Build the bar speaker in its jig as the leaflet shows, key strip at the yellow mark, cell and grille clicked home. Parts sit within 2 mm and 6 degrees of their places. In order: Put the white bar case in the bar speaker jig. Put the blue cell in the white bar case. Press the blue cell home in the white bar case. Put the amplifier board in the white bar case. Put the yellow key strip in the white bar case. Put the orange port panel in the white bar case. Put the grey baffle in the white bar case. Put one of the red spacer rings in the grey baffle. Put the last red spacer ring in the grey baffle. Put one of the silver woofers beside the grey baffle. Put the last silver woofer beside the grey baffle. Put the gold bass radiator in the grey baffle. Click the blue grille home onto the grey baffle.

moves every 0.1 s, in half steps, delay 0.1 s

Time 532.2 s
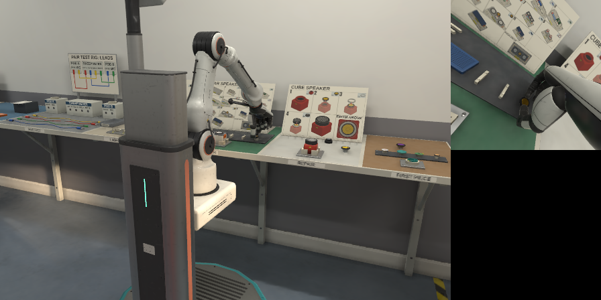C517 R542621700501600503540496592011t524543656i525589658m509562606r486557593l469555584e487507588

R500496497m500499495r500500496l501501496
R497488497t501503499i501495499m500500495r500500496
R486470496t501505499i501495499m500500495r500500496l501501497
R468454494t500504500i500497500m500500495r500501496l501501497
R440444487t500503500m500500496r500501496l500501497
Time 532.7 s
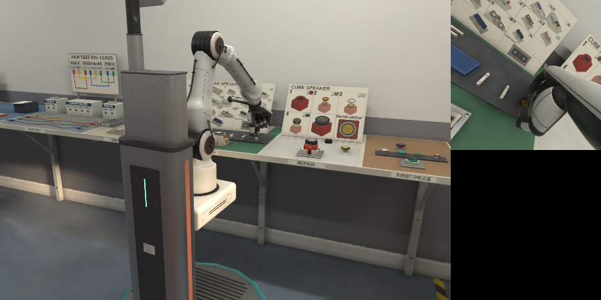C517 R540617699501600503540496592012t524541654i525586656m509562598r486558587l470557579e485506587

R415448483t500503499m500501497r500501497l500501497
R393464480t501504499i501496498m500501497r500501497
R384484478i501495498m500501497l500501498
R377494476m500501497r499501497l500501498
R377498476t500505498m500501497r499501497l500501498
